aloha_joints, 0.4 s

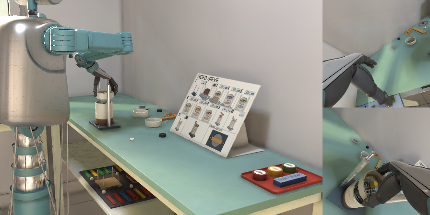R joints 94 0 -104 101 52 -96 120, 440 40 931, 0 -1 -100, 96 -28 0, 82, tips 15 1 125, 24 98 126, 6 98 125. L joints 119 94 -94 127 79 -74 35, 410 400 1099, 0 0 -100, -100 0 0, 96, tips 15 12 123, 24 -106 124, 7 -106 125. Torso joints 317. Base. Camera -676 -1533 1273, 68 70 -21, 72 -69 0
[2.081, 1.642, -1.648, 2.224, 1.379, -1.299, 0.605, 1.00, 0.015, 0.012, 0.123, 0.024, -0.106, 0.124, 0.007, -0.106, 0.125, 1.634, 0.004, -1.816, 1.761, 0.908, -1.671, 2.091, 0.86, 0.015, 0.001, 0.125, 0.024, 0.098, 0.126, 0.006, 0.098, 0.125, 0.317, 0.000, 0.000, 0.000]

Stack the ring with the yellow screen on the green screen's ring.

[2.081, 1.643, -1.648, 2.224, 1.379, -1.298, 0.604, 1.00, 0.015, 0.012, 0.123, 0.024, -0.106, 0.124, 0.007, -0.106, 0.125, 1.616, -0.007, -1.825, 1.767, 0.894, -1.673, 2.110, 0.70, 0.015, 0.014, 0.125, 0.023, 0.093, 0.126, 0.006, 0.090, 0.125, 0.317, 0.000, 0.000, 0.000]
